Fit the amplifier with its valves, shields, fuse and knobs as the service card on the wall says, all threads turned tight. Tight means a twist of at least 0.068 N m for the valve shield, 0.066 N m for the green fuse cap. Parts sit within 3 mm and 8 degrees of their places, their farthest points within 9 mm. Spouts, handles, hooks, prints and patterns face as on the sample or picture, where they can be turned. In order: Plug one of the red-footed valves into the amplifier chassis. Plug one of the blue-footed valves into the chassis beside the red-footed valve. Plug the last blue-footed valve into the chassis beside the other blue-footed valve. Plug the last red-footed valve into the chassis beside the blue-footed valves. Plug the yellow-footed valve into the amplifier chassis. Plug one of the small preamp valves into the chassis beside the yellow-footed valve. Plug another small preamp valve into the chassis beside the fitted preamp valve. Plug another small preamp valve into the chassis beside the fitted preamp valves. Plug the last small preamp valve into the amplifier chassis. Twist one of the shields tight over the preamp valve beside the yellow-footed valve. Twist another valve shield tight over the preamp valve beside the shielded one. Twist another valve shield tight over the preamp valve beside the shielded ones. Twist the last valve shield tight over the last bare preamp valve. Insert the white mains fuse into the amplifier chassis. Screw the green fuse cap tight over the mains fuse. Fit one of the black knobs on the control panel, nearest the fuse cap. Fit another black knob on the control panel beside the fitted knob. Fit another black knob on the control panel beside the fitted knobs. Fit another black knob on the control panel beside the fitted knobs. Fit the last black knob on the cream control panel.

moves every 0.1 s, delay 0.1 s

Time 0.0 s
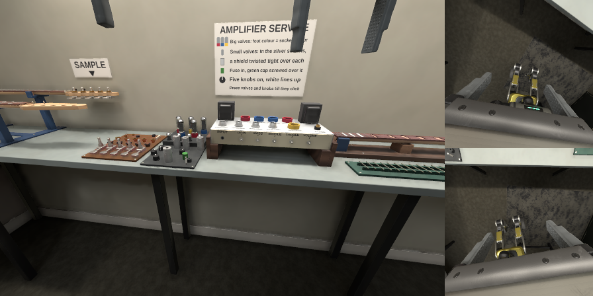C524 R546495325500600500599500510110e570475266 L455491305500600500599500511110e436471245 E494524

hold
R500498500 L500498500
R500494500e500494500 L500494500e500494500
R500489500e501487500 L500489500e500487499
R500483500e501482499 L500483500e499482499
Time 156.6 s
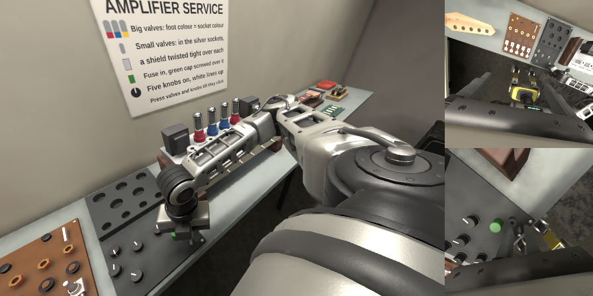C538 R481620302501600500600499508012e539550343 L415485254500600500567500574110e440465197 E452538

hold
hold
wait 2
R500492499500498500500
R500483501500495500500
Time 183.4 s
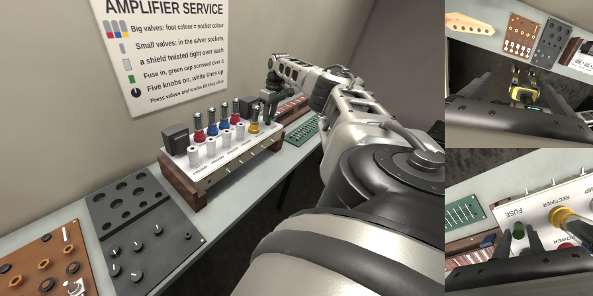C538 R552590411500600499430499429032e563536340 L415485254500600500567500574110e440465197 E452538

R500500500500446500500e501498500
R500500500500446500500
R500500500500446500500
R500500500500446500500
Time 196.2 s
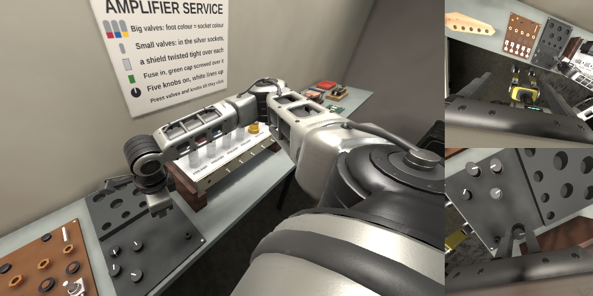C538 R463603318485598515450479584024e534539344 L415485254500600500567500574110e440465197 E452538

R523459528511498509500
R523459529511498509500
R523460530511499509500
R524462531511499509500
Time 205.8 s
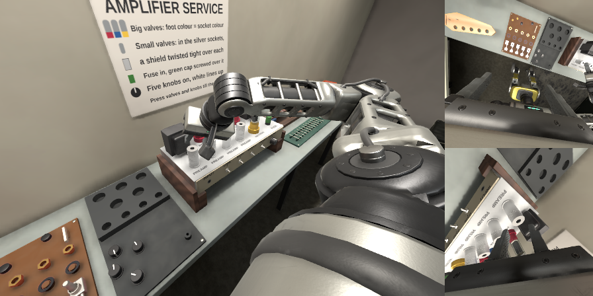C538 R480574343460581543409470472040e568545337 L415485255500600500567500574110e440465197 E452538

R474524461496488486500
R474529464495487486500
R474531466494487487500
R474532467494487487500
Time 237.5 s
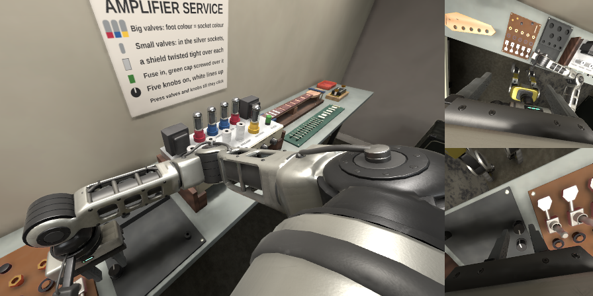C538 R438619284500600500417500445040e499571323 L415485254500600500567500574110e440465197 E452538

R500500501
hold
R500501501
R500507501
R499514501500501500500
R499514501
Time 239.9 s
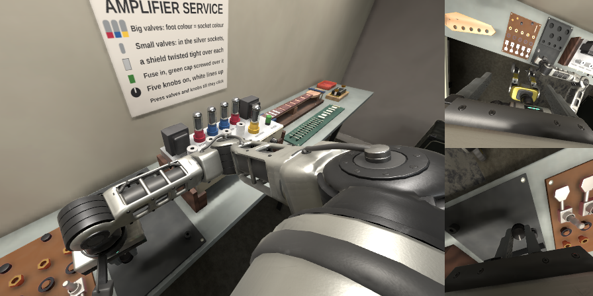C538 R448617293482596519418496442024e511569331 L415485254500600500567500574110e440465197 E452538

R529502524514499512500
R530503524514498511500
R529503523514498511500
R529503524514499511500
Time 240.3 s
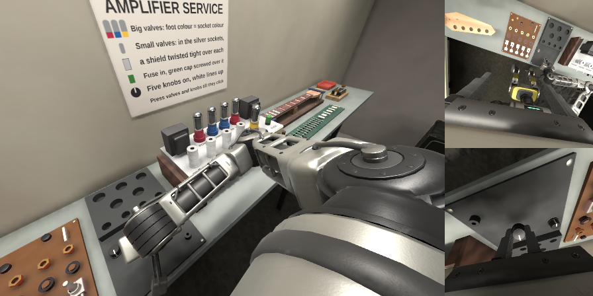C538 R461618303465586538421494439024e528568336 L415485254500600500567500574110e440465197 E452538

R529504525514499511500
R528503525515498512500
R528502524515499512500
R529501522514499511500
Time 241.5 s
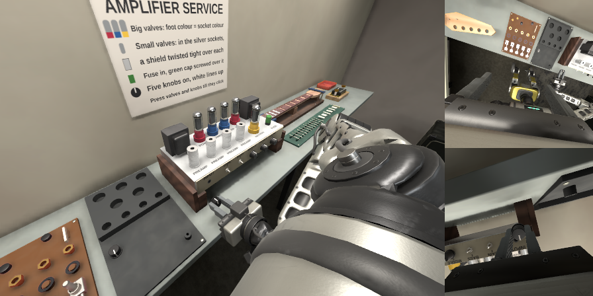C538 R501610326434522572426498433024e576556331 L415485254500600500567500574110e440465197 E452538

R530483517514499511500
R529487518513500510500
R529493524509501506500
R529497529
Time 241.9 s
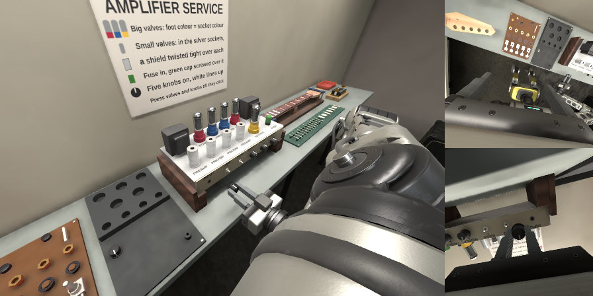C538 R514604335432500574426500432024e582549328 L415485254500600500567500574110e440465197 E452538

R530499533
R531500534500500500500
R525500528
R516500519
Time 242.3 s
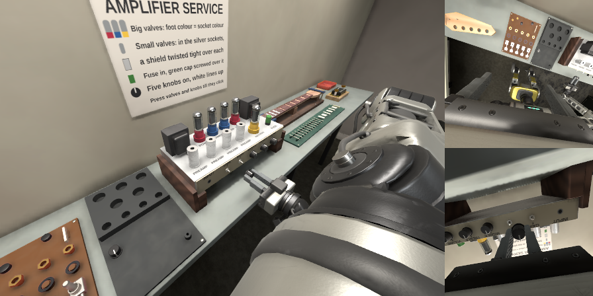C538 R526604348432500573427500432024e588539325 L415485254500600500567500574110e440465197 E452538

R506500510
R500500505
hold
hold
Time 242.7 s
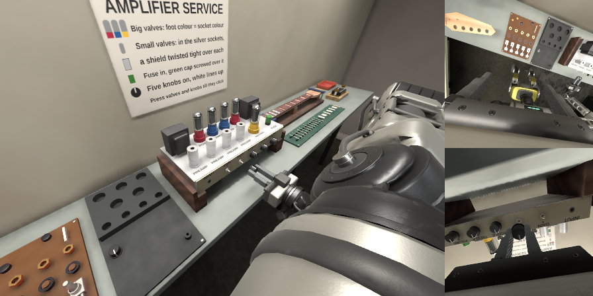C538 R528604351432500574426500432024e589538324 L415485254500600500567500574110e440465197 E452538

hold
R494500505
R489500511
R487500513
R488500512
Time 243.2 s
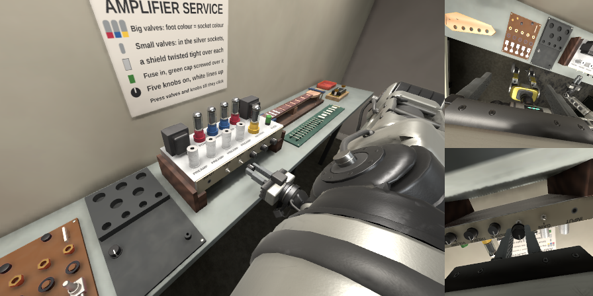C538 R525604354432500574426500432024e588538325 L415485254500600500567500574110e440465197 E452538

R492500509
R496500505
R498499502
R499498501
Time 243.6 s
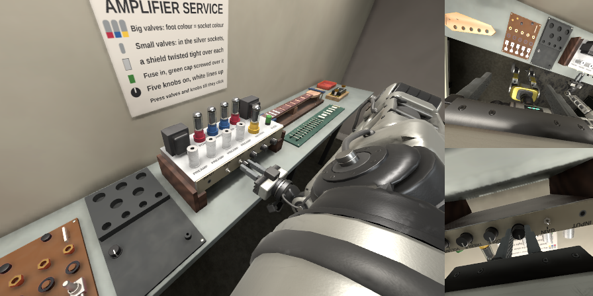C538 R522604358432500574426500432024e588539325 L415485254500600500567500574110e440465197 E452538

R499499500
R498501499
R499502500
R500502501
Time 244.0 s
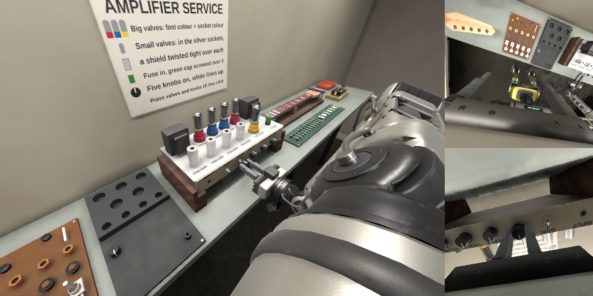C538 R521604358433500574426500433024e588539325 L415485254500600500567500574110e440465197 E452538

R501500501
R501499501
R500499501
R498500501
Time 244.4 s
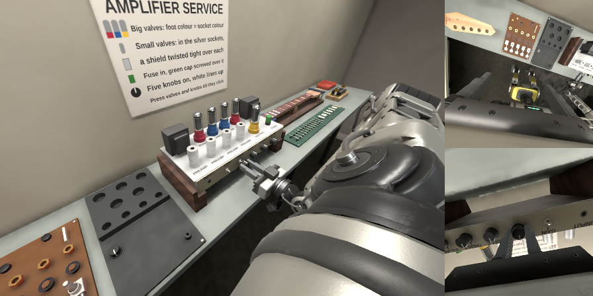C538 R521604358432500574426500432024e588539325 L415485254500600500567500574110e440465197 E452538

R498500501
hold
hold
hold
R498500502
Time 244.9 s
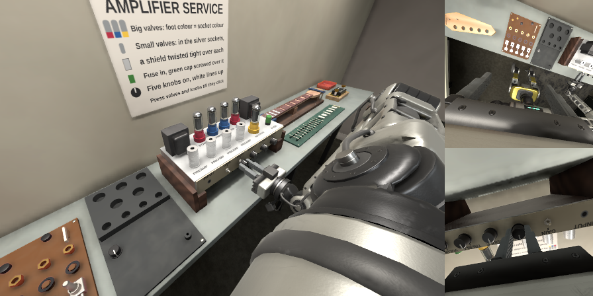C538 R521604358432500574426500432024e588539325 L415485254500600500567500574110e440465197 E452538

R496500505
R494500507
R493500508
R490500510
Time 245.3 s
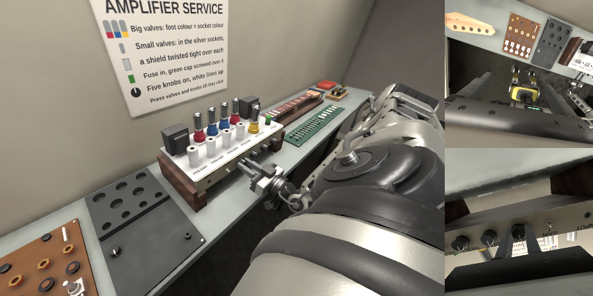C537 R519604360432500574426500432024e587539326 L415485254500600500567500574110e440465197 E452538

R487499514
R487499514
R487499514
hold
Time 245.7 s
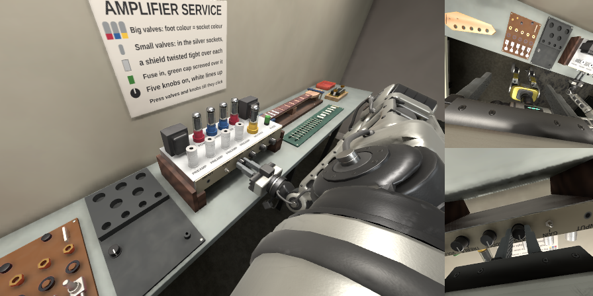C537 R519604361432500573427500432024e587540327 L415485254500600501567500574110e439465198 E452538

hold
R492500508
R496500503
R499500501
R500500499
hold
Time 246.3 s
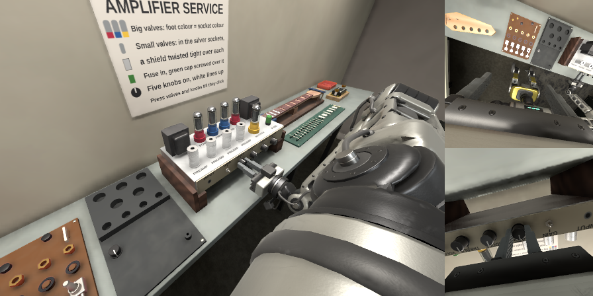C538 R520604360432500574426500432024e588539325 L415485254500600500567500574110e440465197 E452538

hold
R500500499500500500510
hold
hold
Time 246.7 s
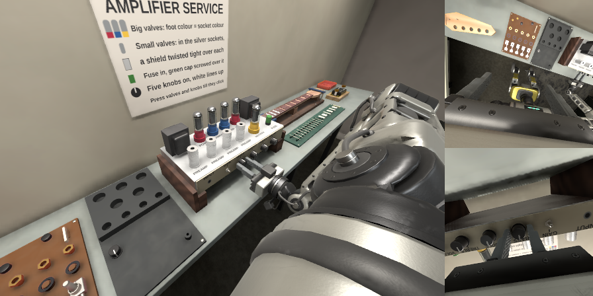C538 R520604360432500574426500432034e588539325 L415485254500600500567500574110e440465197 E452538

hold
hold
hold
R506500494
R511500487
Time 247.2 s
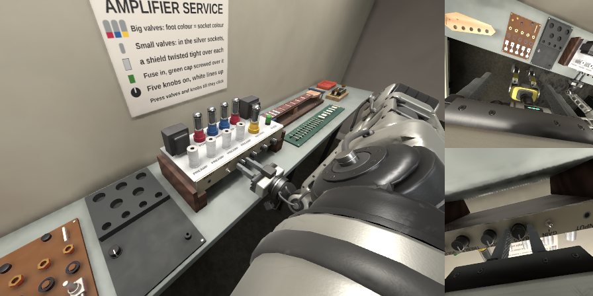C538 R521604359432500574426500432034e588539325 L415485254500600500567500574110e440465197 E452538

R510499483
R505499481
R495500478
R484501475
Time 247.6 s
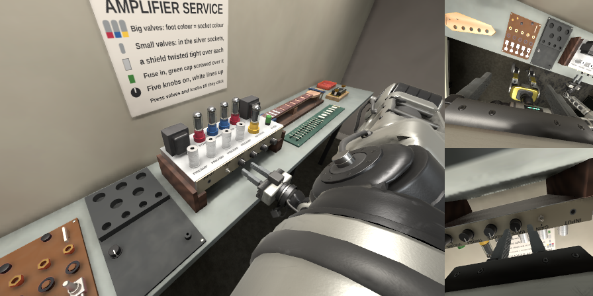C538 R522604350432500574426500432034e588539325 L415485254500600500567500574110e440465197 E452538

R473501470
R465500465499500500500
R465501467495500500500e481526509
R469503472491500500500
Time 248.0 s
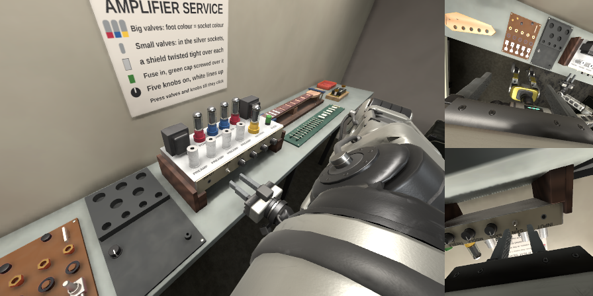C538 R509604336433502574426498433034e582549329 L415485254500600500567500574110e440465197 E452538

R472506478486500499500
R474509481482501499506
R475511484481502499500
R476513486481502499500
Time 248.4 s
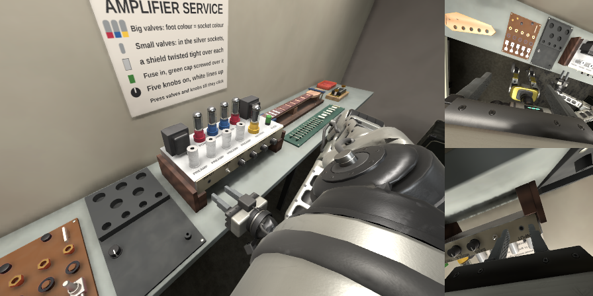C538 R498608328434521572425483437040e575556331 L415485254500600500567500574110e440465197 E452538

R476515488482503499500
R476516489482504498500
R476516488481504498500
R477514488481505498500
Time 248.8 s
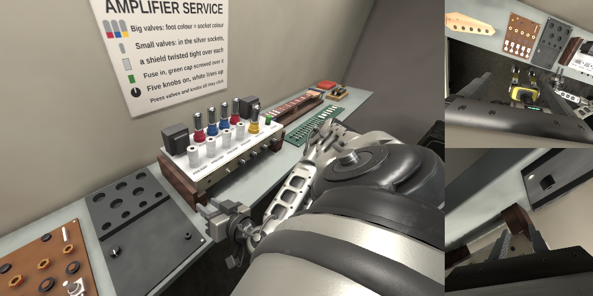C538 R486615322439544566420467449040e567563333 L415485254500600500567500574110e440465197 E452538

R477512487482506498500e473512505
R475509487483506498500
R475505487483507497500
R475502486482508497500
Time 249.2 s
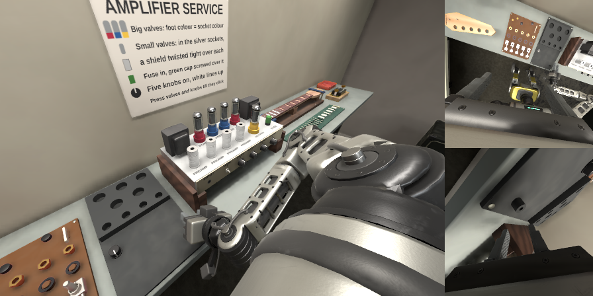C538 R476619317446560559416459465040e555568335 L415485255500600500567500574110e440465196 E452538

R475499486482508497500
R476498486483508496500
R476497486484509495500
R475497487484509495500
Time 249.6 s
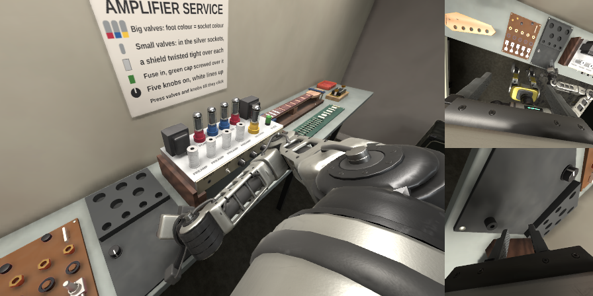C538 R465618311457577548410458487040e541572335 L415485254500600500567500574110e440465196 E452538

R475497488484509495500
R475498488485510495500
R475497488485511495500
R474497487485511494500
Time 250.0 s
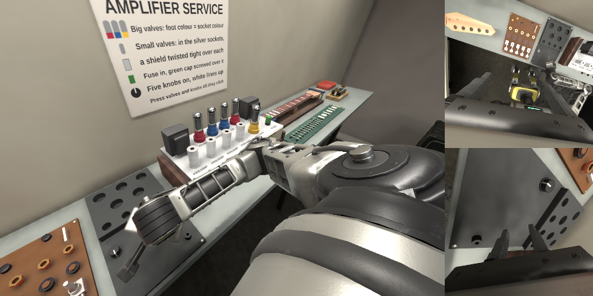C538 R454617306469589534407464510040e527575332 L415485254500600500567500574110e440465196 E452538

R475497487486511493500
R475498488487511493500
R474498488487511493500
R475499488487511493500
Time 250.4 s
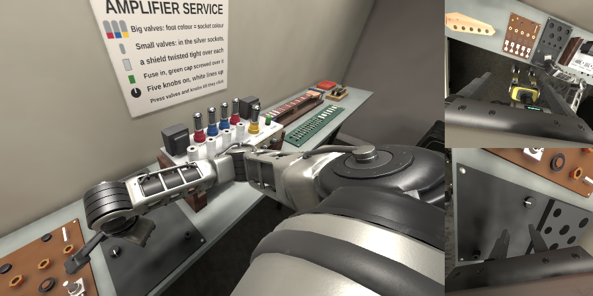C538 R443615300484597518408479532040e512576327 L415485254500600500567500574110e440465197 E452538

R476501489488511493500
R478504491490511492500
R483508492491510493500
R489511494493508495500
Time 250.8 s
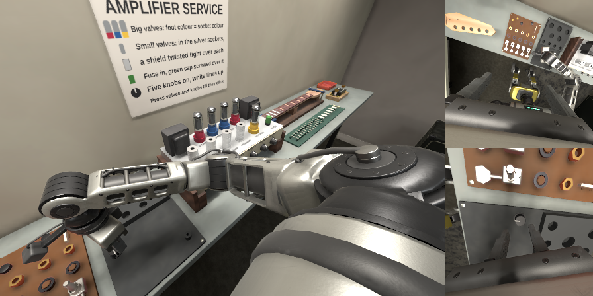C538 R434617296497600503413496549040e501576320 L415485254500600500567500574110e440465197 E452538

R495508497496504497500
hold
hold
hold
R500508501
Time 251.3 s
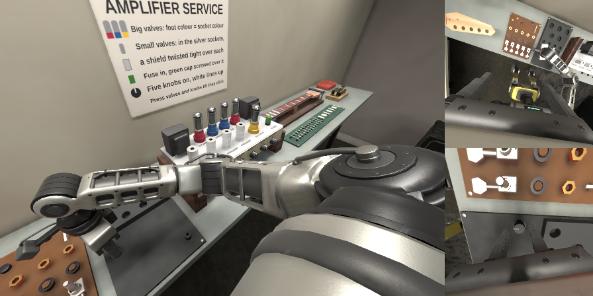C538 R432619295500600500415500552040e499577318 L415485254500600500567500574110e440465197 E452538

R500515502500500501500
R500515501
R500511500
R500506500
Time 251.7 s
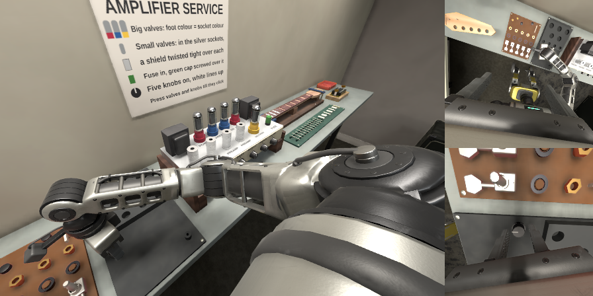C538 R432624296499600500415500552040e501579318 L415485254500600500567500574110e440465196 E452538

hold
hold
R500500500501501500460
hold
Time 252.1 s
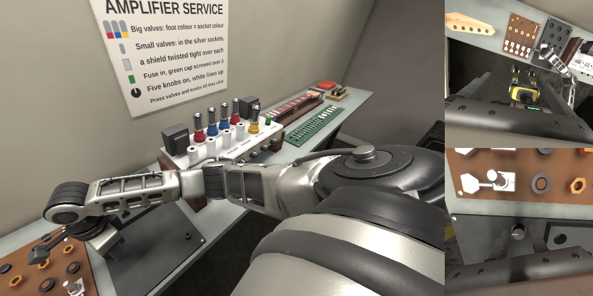C538 R432625296499600500415499553037e501579318 L415485254500600500567500574110e440465196 E452538

R500500500500500500500
hold
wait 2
R500492500500499500500
R500485500501496501500
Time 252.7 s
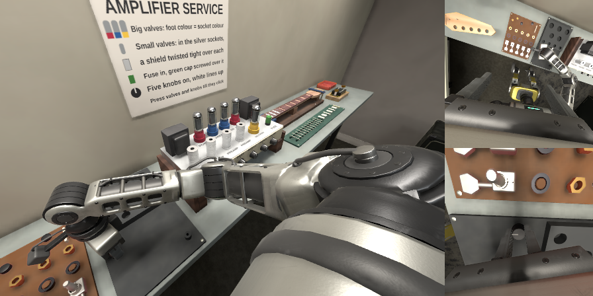C538 R432625296499600500415499553024e501579318 L415485254500600500567500574110e440465197 E452538

R502483502504491503500
R505486504506487504500
R509489505506485504500
R512493507507484504500
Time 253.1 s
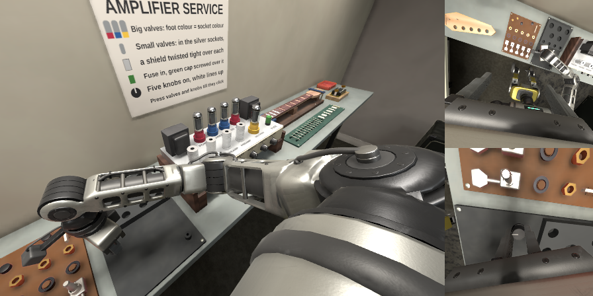C538 R434618297493600507407491536024e503576322 L415485254500600500567500574110e440465197 E452538

R514496508508483504500
R516498509508483503500
R517500509508483503500e519493515
R516500509509483503500
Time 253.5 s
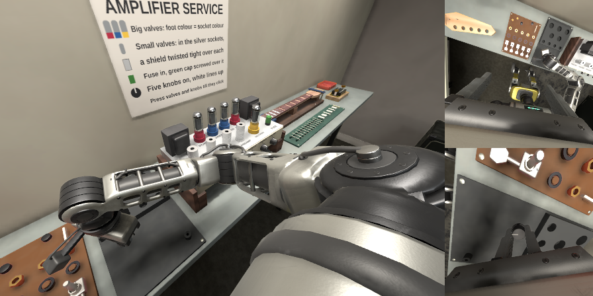C538 R440617300486598515402484513024e511574328 L415485254500600500567500574110e440465197 E452538

R516500509509484502500
R516501508509484502500
R517502509510484502500
R517502509511484501500
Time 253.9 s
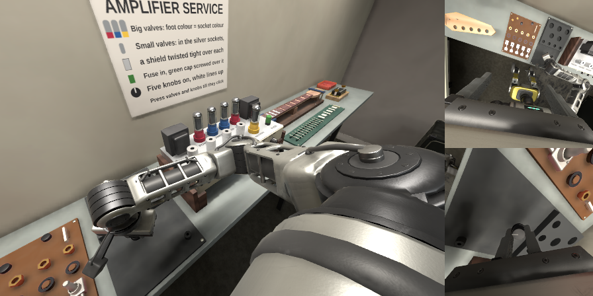C538 R448617305476594526404480483024e520571333 L415485254500600500567500574110e440465197 E452538

R516502509511484501500
R516502509511484501500
R516502509511485500500
R516501508512485499500
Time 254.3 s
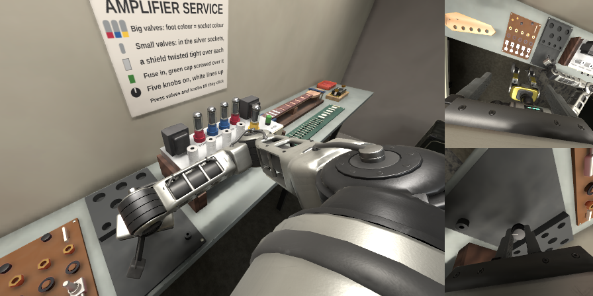C538 R455618308469589533410483460024e528568336 L415485254500600500567500574110e440465197 E452538

R516501508513485499500
R516502508513486499500
R517502509512486499500
R517502509513486498500
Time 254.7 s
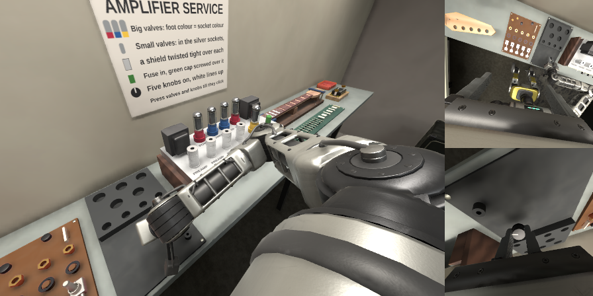C538 R462618312462582542421494439024e536565338 L415485254500600500567500574110e440465197 E452538

R517502508513486498500
R517502507514487498500
R517501507514488498500
R517501507514488497500
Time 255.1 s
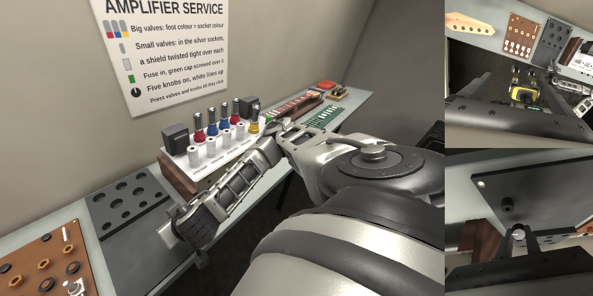C538 R469619315455574550435511425024e544563339 L415485254500600500567500574110e440465197 E452538

R517502506515488496500
R518502504515488496500
R518501502515489496500
R518499501515489496500
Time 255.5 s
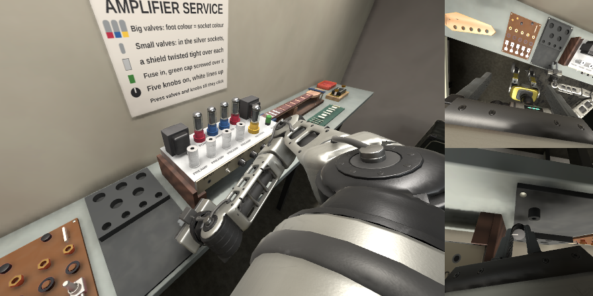C538 R477620317449565556451532419024e550562338 L415485254500600500567500574110e440465197 E452538

R517498503515490496500
R517498505516491496500
R517496507516491496500
R517495509516491495500e521495496
